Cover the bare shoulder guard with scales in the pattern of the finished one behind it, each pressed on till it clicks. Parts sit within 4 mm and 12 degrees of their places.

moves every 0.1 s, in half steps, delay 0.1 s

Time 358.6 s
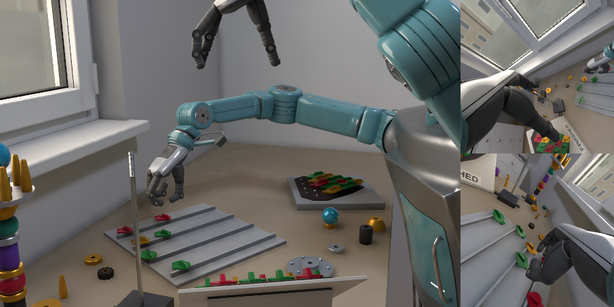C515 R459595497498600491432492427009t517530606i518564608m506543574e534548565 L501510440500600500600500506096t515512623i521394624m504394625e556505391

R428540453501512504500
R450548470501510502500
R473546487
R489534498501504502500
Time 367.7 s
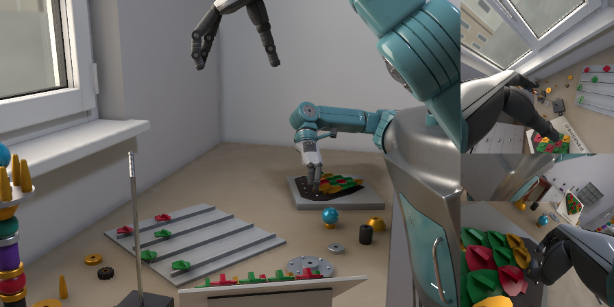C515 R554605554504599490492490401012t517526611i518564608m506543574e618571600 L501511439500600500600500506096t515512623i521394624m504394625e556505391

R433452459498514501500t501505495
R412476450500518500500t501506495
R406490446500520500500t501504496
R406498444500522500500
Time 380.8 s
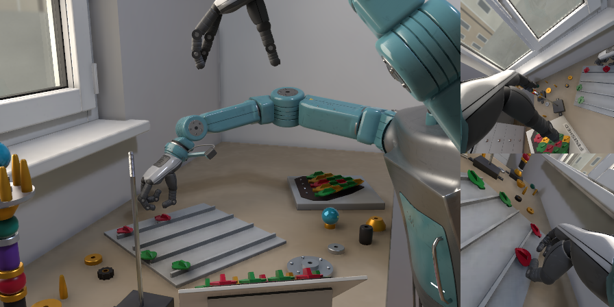C515 R453606521496600492422491437009t517530607i518564608m507543574e537551571 L501510440500600500600500506096t515512623i521394624m504394625e556505391

hold
hold
hold
R509506490501502502500t500503500i500495500
R516514481501504502500
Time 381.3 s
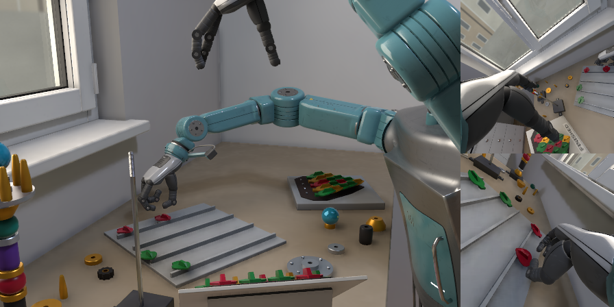C515 R453606521496600492423491437009t517530607i518564608m507543574e537551571 L501510440500600500600500506096t515512623i521394624m504394625e556505391

R515518479501504504500i500495500
R513516484t500503500i500495500
R509510490i500495500
Rt500503500i500495500
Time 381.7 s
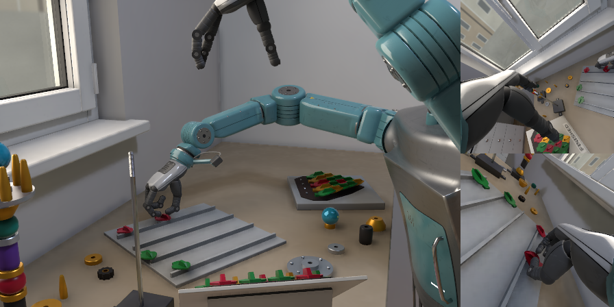C515 R456609517493599493421490439003t517533607i518559608m507543574e538550572 L501510440500600500600500506096t515512623i521394624m504394625e556505391

Rt501503500i501495500
Rt500503500i500495500
Rt500503499
Rt500500498i500498498
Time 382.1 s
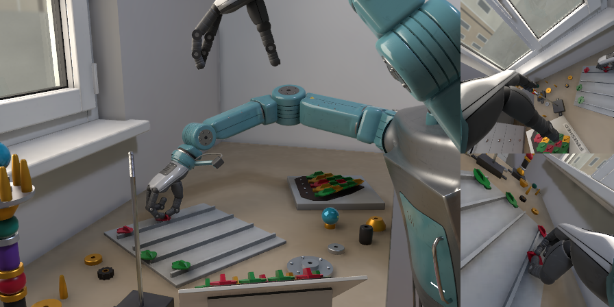C515 R456610517493599493421490439000t517536607i519553609m507543574e538550572 L501510440500600500600500506096t515512623i521394624m504394625e556505391

R500502500t501502497i501497497m500500498
Rt501504497i501495496m500500497
R500500500m500500497
R500492500t500506498m500500497
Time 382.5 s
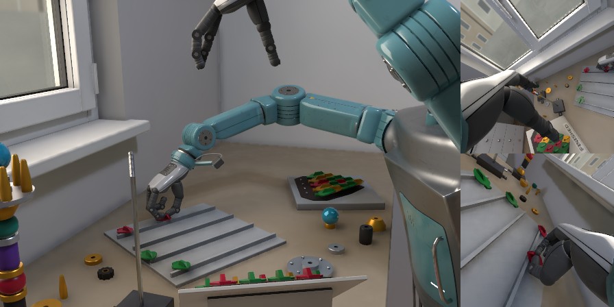C515 R456610517493600493421490439000t518535606i519552608m507544572e538550572 L501510440500600500600500506096t515512623i521394624m504394625e556505391

R500482500m500500497
R505464502500498500500i501495497m500500497
R511448506500494500500m500500497
R531442520499490498500
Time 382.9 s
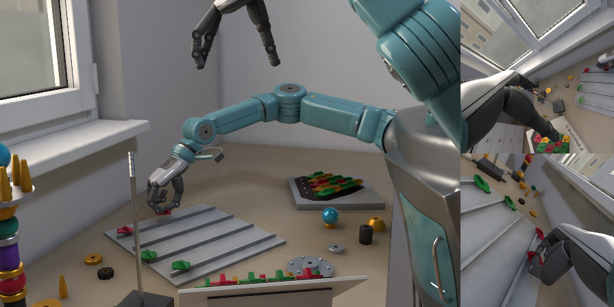C515 R457605517493599493422490438000t517536606i519552608m507544568e539549573 L501510440500600500600500506096t515512623i521394624m504394625e556505391

R554446535499488498500m500500497
R572462547501484497500e559492559
R583478554501482497500m500500497e566496560
R589492558500480496500
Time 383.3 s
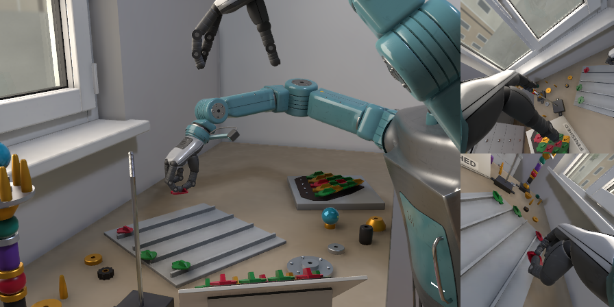C515 R469595525495600492428491431000t517536606i519552608m507544565e547546581 L501510440500600500600500506096t515512623i521394624m504394625e556505391

R591498559499478496500
R591502559499478496500m500501499
R591504557500476496500
R591502557500476496500
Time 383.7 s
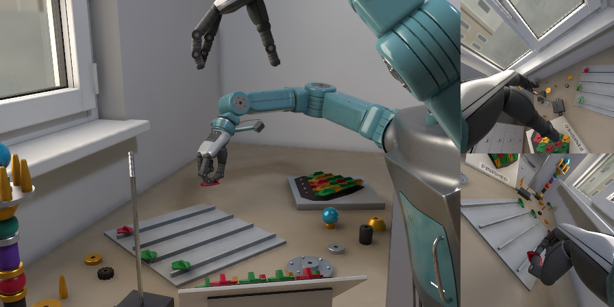C515 R488594537498600491439492421000t517536606i519552608m507544563e563550594 L501510440500600500600500506096t515512623i521394624m504394625e556505391

R591502559500476496500
R591502559500476494500
R591502559500474494500
R591502557500474496500
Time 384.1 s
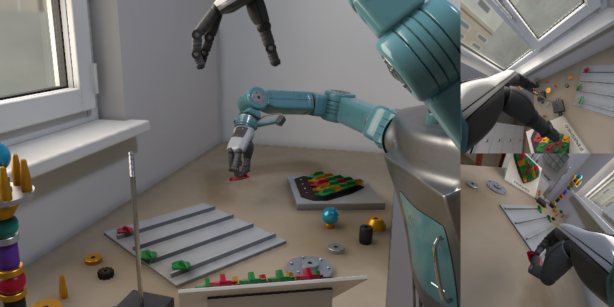C515 R507594549502600491453493412000t517536606i519552608m507545563e578556600 L501510440500600500600500506096t515512623i521394624m504394625e556505391

R591502557500476496500
R591500559500476496500
R589500560502476495500e563534503 Le502500499
R589500560500478496500
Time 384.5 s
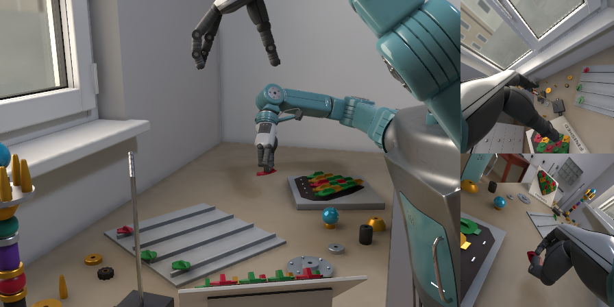C515 R526594561505600492469494405000t517536606i519552608m507545563e594562603 L501510440500600500600500506096t515512623i521394624m504394625e556505391

R589502558500480496500
R591504559500480496500
R591504557500482496500
R582508552500484496500
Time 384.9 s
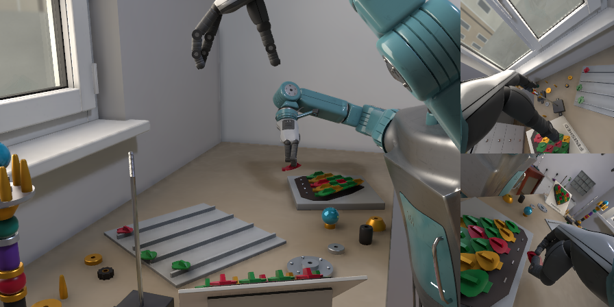C515 R545595573507599493483494402000t517536606i519552608m507545563e607569602 L501510440500600500600500506096t515512623i521394624m504394625e556505391

R568512542500488496500
R543522528500492496500e535496495
R518528514501496497500e524482495
R506520504
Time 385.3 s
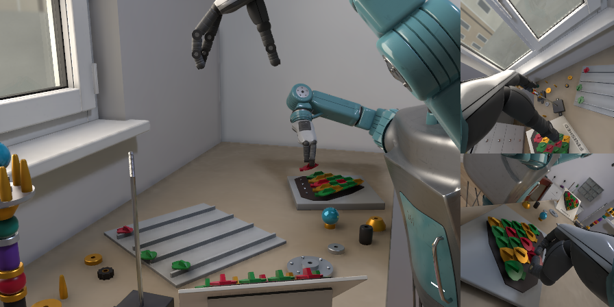C515 R557598581510599493490494401000t517536606i519552608m507545563e617571600 L501510440500600500600500506096t515512623i521394624m504394625e556505391

hold
hold
hold
R496508501
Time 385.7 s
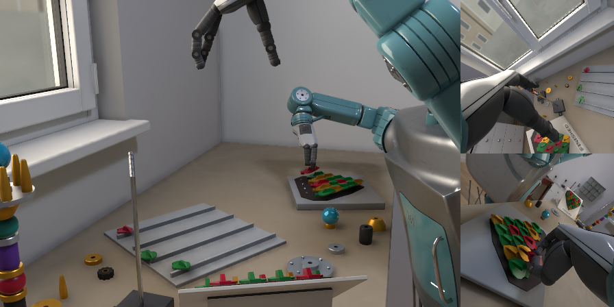C515 R557600581510599494491495401000t517536606i519552608m507545563e618570600 L501510440500600500600500506096t515512623i521394624m504394625e556505391

R495516504
R497518503
R501516502
R500514500
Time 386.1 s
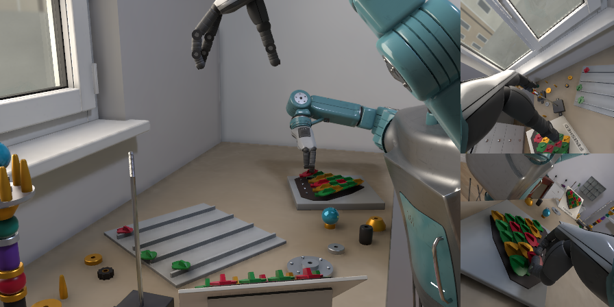C515 R557603581510599494491495401000t517536606i519552608m507545563e618569600 L501510440500600500600500506096t515512623i521394624m504394625e556505391

R500510500
R500508500
R502508499
hold
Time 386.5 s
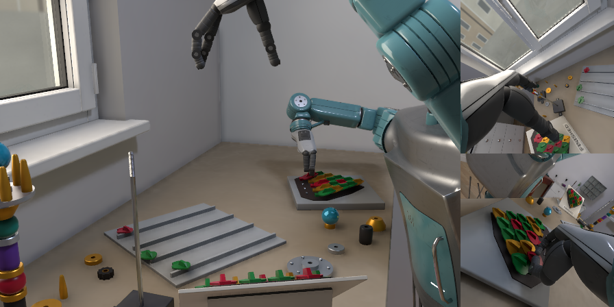C515 R557605581510599494491495401000t517536606i519552608m507545563e619570600 L501510440500600500600500506096t515512623i521394624m504394625e556505391

hold
hold
R500502500t501503499i501497499
Rt500500499i500499500
Rt500499500i500501500
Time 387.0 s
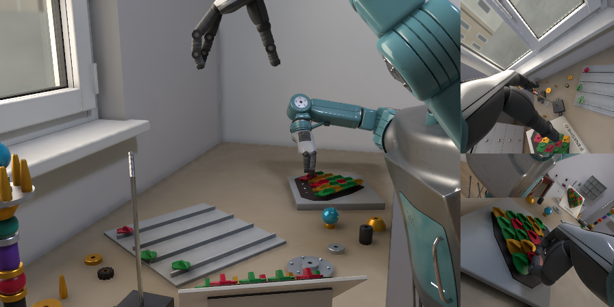C515 R557605581510599494491495401000t517536606i519552608m507545563e619570600 L501510440500600500600500506096t515512623i521394624m504394625e556505391

Rt500498500i500502500
Rt500497500i500503500
R498498501t500497500i499503500
R489494500499500503500t500496500i499508500m500499504
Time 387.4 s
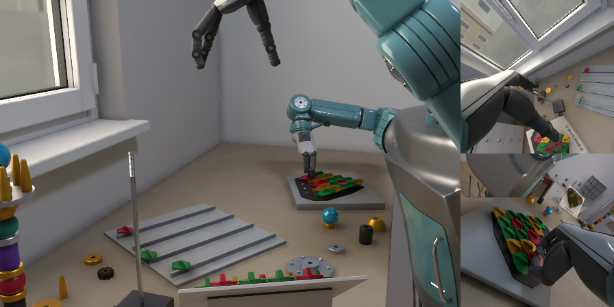C515 R557606581510599494490495401001t517534606i519554608m507545563e619570600 L501510440500600500600500506096t515512623i521394624m504394625e556505391

R478494500495500504500t500499500m500498507
R469498491495498504500m500498507
R464502484496498506500m499500506
R474504482496500506500m499501505
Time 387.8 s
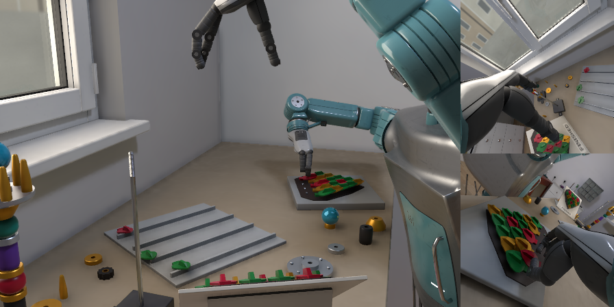C515 R553605580508599492491492401006t517531606i518562608m507543569e616569601 L501510440500600500600500506096t515512623i521394624m504394625e556505391

R489506487496500506500
R497512493
R499520498
R500524500498500501500
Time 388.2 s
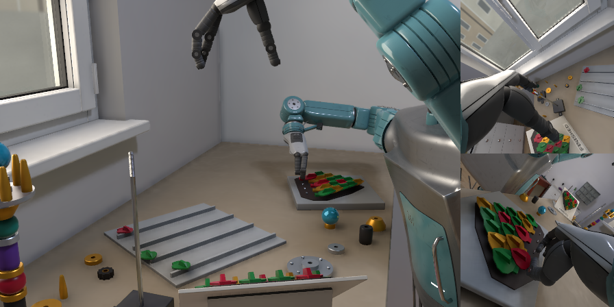C515 R549606578505599489492490401006t517532606i518562608m506543574e614568601 L501510440500600500600500506096t515512623i521394624m504394625e556505391

R501524502
R500528500t500499502
R500530500e501510502
hold
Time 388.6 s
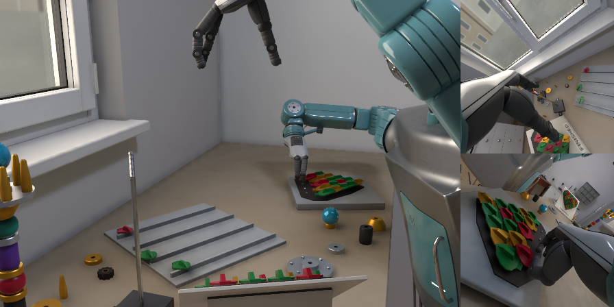C515 R549608578504599489492489401004t518534602i518562608m506543574e615568601 L502510440500600500600500506096t515512623i521394624m504394625e556505391

Rt500496506
Rt499495507
Rt499495508
Rt499494509
R500510496t499491510i500502500
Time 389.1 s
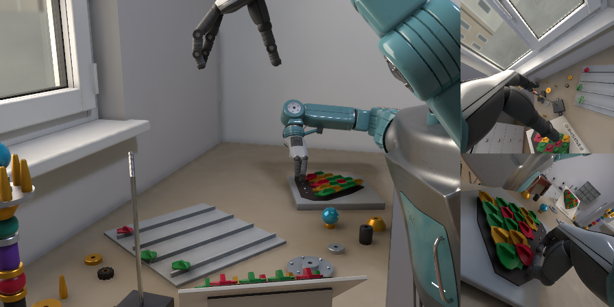C515 R549609578503599490492490401003t518535602i518562608m506543574e614569601 L502510440500600500600500506096t515512623i521394624m504394625e556505391

R500486496t498489510
R494460490497502499500t498489509i499501500
R485434478497506499500
R472432455500510500500t501502498
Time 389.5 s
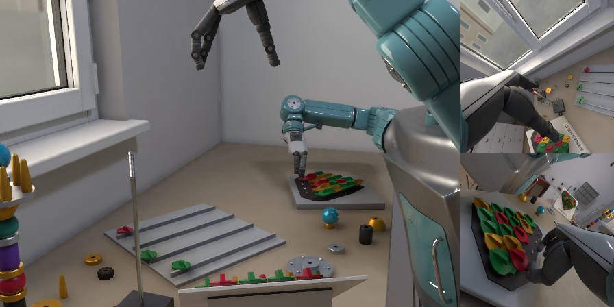C515 R548603577504599489491489401014t516524612i518564608m506544574e614569601 L501511440500600500600500506096t515512623i521394624m504394625e556505391

R454454430500514500500t501505495
R441478413500516500500t501506495
R438492406500518500500t500503497
R437500404500520500500
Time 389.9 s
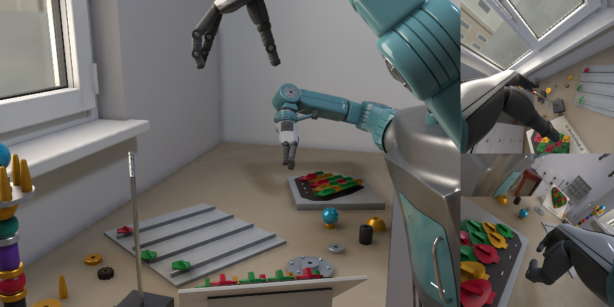C515 R538594562503599489481490402010t517529608i518564608m506544574e607565603 L501510440500600500600500506096t515512623i521394624m504394625e556505391

R437502404498522501500
R435502405499524503500
R438500406499526503500
R438500406499526503500
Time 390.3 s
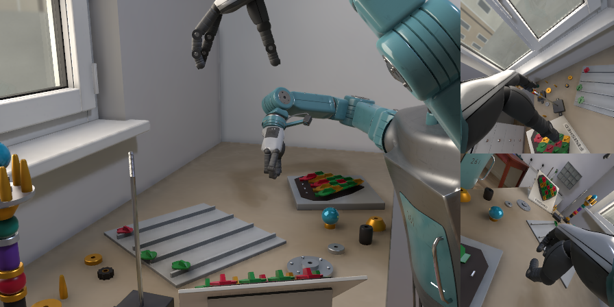C515 R525594542502599489465491407009t517530607i518564608m506544574e594561603 L501510440500600500600500506096t515512623i521394624m504394625e556505391

R435500405500526500500
R435502405500526500500e408470478
R435502405501526502500e408462467
R436500407501526504500
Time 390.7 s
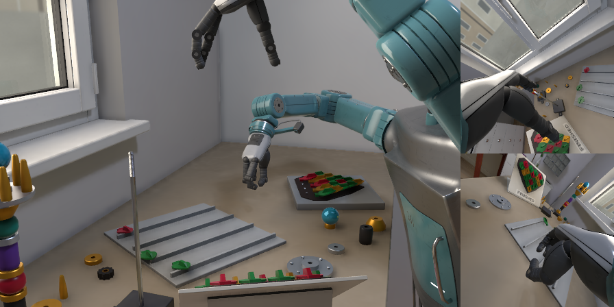C515 R512594522500599490449491414009t517530607i518564608m506544574e575556600 L501511440500600500600500506096t515512623i521394624m504394625e556505391

R437500404499526503500
R435502405499526503500
R435502405501526502500
R436500407501526502500e413470418
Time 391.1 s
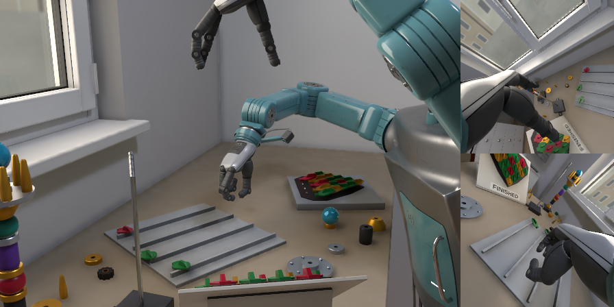C515 R499594503498599490434491425009t517530607i518564608m506544574e556549589 L501511440500600500600500506096t515512623i521394624m504394625e556505391

R435500405501526502500e422468414
R434500406501524502500
R434500406501524502500
R434504407501522502500
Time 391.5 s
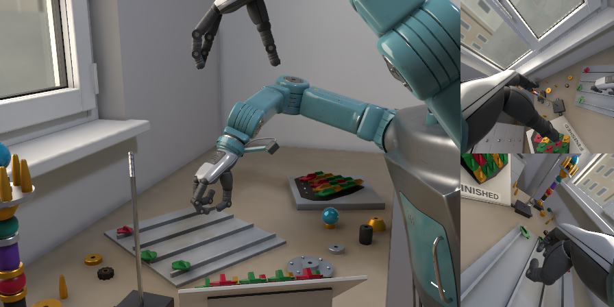C515 R486594483496600491423492437009t517530607i518564608m506544574e539543571 L501510440500600500600500506096t515512623i521394624m504394625e556505391

R434512407501520502500
R441526418501518502500e459508400
R453542433501516502500e470516415
R468548455500512504500e480522441
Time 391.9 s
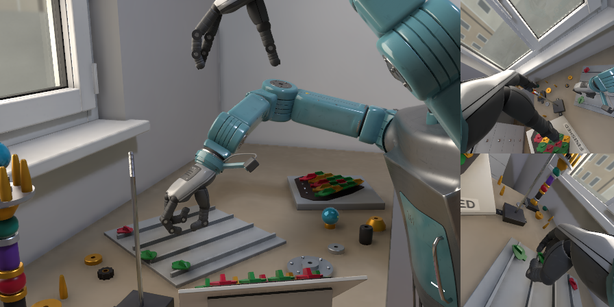C515 R474598465496600492415492448009t517530607i518564608m506544574e528543549 L501510440500600500600500506096t515512623i521394624m504394625e556505391

R481546477499508503500
R492530495501506502500
R497516499
hold
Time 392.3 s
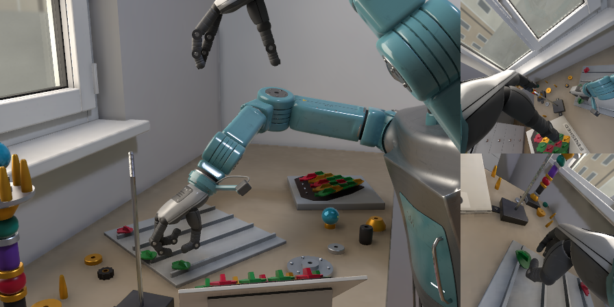C515 R470606460494600493412491453009t517530607i518564608m506544574e525548541 L501510440500600500600500506096t515512623i521394624m504394625e556505391

hold
hold
R506506493497498497500t501504500i501494500
R514512486496496495500
R515516483495496493500t500503500i501494500
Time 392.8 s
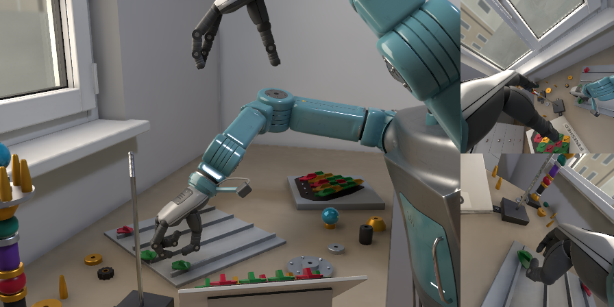C515 R471607459495600492412492453006t518531607i518561608m506544574e525548541 L501510440500600500600500506096t515512623i521394624m504394625e556505391

R511514485496496495500t500502499i501494499
R505510492t500502499i501494499
R502506495t500502500i501495500
Rt500503500i500496500
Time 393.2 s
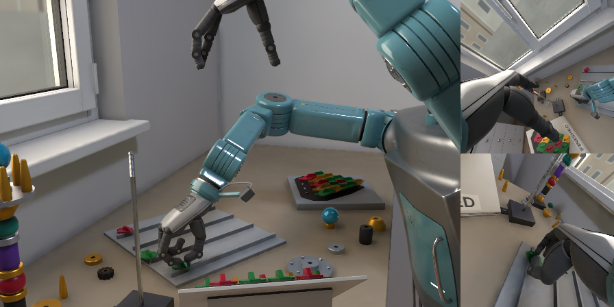C515 R473609456498599489413493451000t518535606i519554608m506544574e524550540 L501510440500600500600500506096t515512623i521394624m504394625e556505391

Rt500503500
Rt500500499i500499499
Rt500502498i500497498m500500499
Rt500504498i501495497m500500497
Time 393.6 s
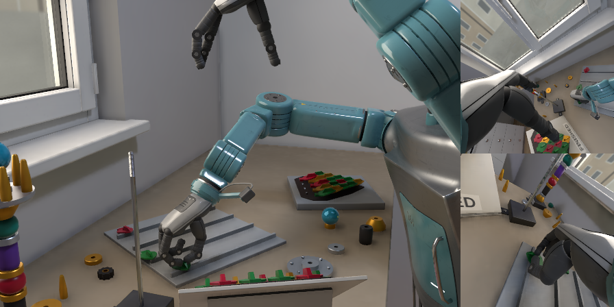C515 R473609456498599489413493451000t518536606i519552608m506544574e524550540 L501510440500600500600500506096t515512623i521394624m504394625e556505391

R500496500t501505498i501495497
R500488500i501494497m500500497
R501470504500498500500t501506498m500500497
R505452509500496500500t500506497m500500497
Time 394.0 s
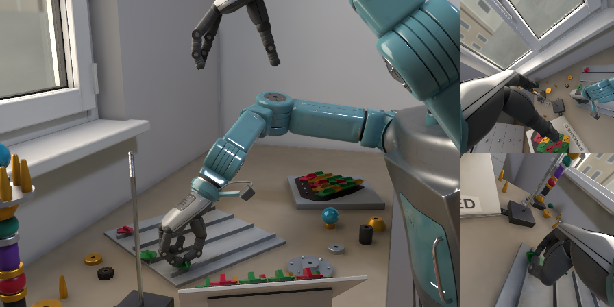C515 R473608456498599489413493451000t518535606i519552608m506544570e524550540 L501510440500600500600500506096t515512623i521394624m504394625e556505391

R518442525500492500500m500500497e513466534
R536446548499488498500e522468562
R551458572499486498500m500500497e531476587
R561476586499482498500e541488602
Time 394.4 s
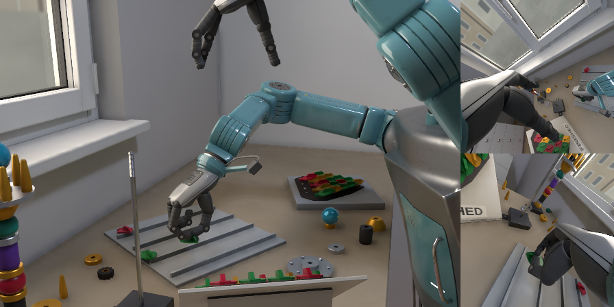C515 R478597463499599489417493445000t517536606i519552608m506544567e527544547 L501510440500600500600500506096t515512623i521394624m504394625e556505391

R566490593500480500500m500500497
R569498596501478497500
R569500596501476497500
R568500594501476497500m500501499
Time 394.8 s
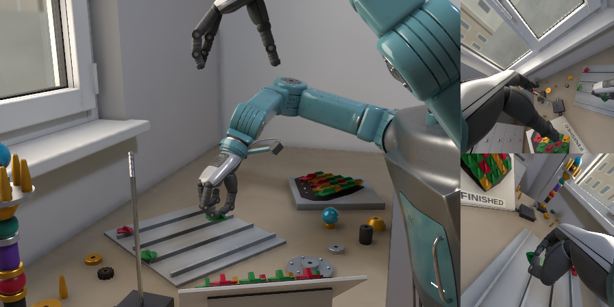C515 R492595483501599489425493434000t517536606i519552608m506544564e537544569 L501510440500600500600500506096t515512623i521394624m504394625e556505391

R568500594499476498500
R569502596501474497500e587520580
R569502596501474497500
R568500594501474497500
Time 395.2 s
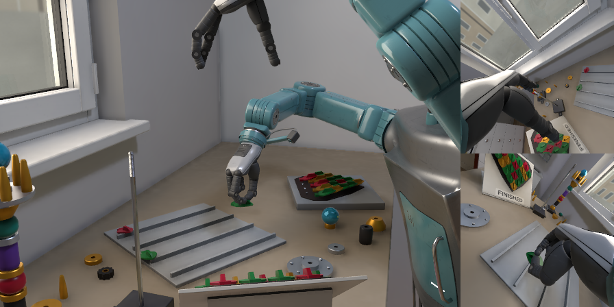C515 R507594502503599490438494422000t517536606i519552608m506545563e553549587 L501510440500600500600500506096t515512623i521394624m504394625e556505391

R568502594501474497500
R567502596501472497500
R567502596501472497500
R569500596499474498500
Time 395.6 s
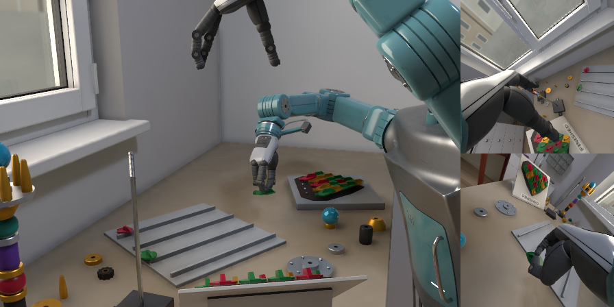C515 R521595522505599491454494412000t517536606i519552608m506545563e574555599 L501510440500600500600500506096t515512623i521394624m504394625e556505391

R569500596501476497500
R569502596501476497500
R569502596501476497500e583530504
R569500596501476497500e577530500
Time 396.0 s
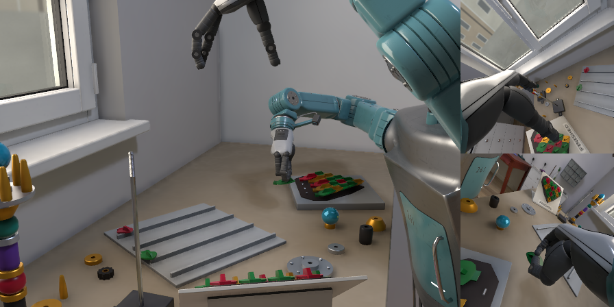C515 R535595541507599491470494405000t517536606i519552608m506545563e594561603 L501510440500600500600500506096t515512623i521394624m504394625e556505391

R567500596501478497500e571530496
R567502596501480497500e565526490
R565506591501482497500e556522489
R557510581501486497500e547518488
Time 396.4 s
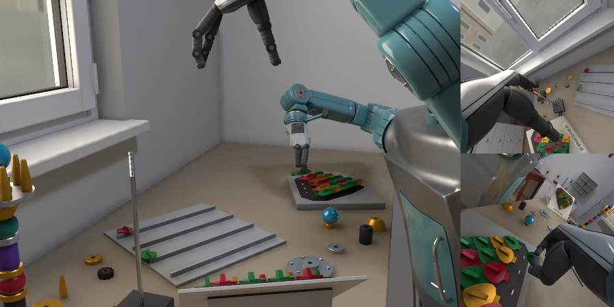C515 R549595561509599492484494401000t517536606i519552608m506545563e610567602 L501510440500600500600500506096t515512623i521394624m504394625e556505391

R543516561501490497500
R524526534
R508526516504496499500
R502514506502498499500
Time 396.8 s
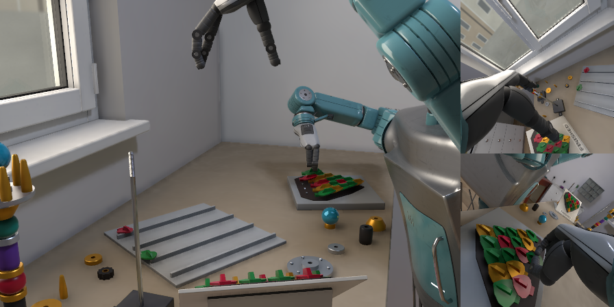C515 R557598571510599493490494401000t517536606i519552608m506545563e618570600 L501510440500600500600500506096t515512623i521394624m504394625e556505391

hold
hold
hold
R496508500502502489500
R494516500502502478500
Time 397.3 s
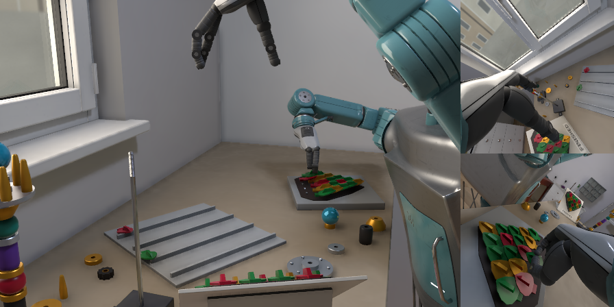C515 R557600572510599494491494401000t517536606i519552608m506545563e619570600 L501510440500600500600500506096t515512623i521394624m504394625e556505391

R494518500502502482500
R498516501
R500512500
R500510500500500500500
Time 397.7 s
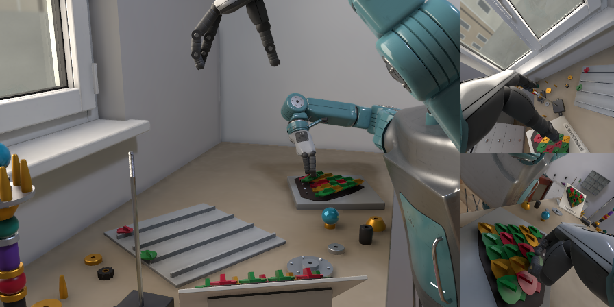C515 R557603572521598494489497401000t517536606i519552608m506545563e615568601 L501510440500600500600500506096t515512623i521394624m504394625e556505391

R500508500
R500506500
R502504499
hold
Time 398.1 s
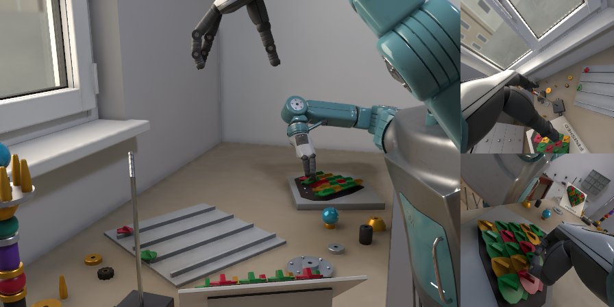C515 R557605572521598494489497401000t517536606i519552608m506545563e615568601 L501510440500600500600500506096t515512623i521394624m504394625e556505391

hold
hold
R500502500t501503499i501497498
Rt499500500i500499500
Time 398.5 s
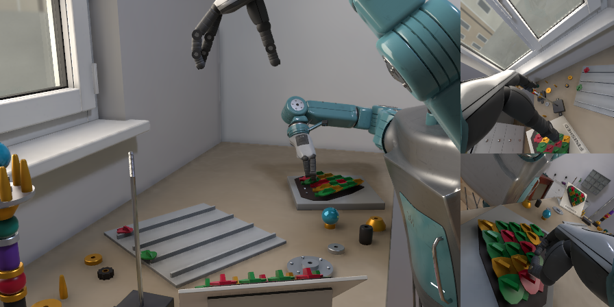C515 R557605572521598494489497401000t517536606i519552608m506545563e615568601 L501510440500600500600500506096t515512623i521394624m504394625e556505391

Rt500499500i500501500
Rt500498500i500502500
Rt500497500i499503500
R498498501t500496500i499503500
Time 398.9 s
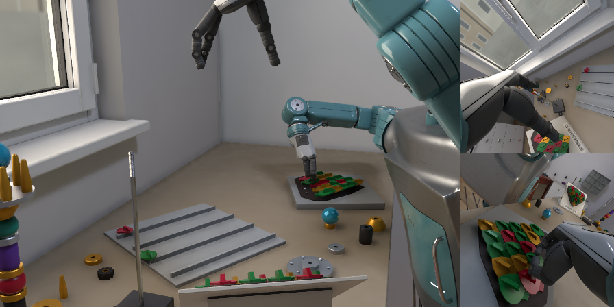C515 R557605572521598494489497401000t517535606i519553608m506545563e615568601 L501510440500600500600500506096t515512623i521394624m504394625e556505391

R490496502498500505500t500492502i499509500m500499504
R479494502494498513500t500492502m500499507
R469500493493498516500t500494500m500498507
R466504483495498515500t500500499i500501500m500500506
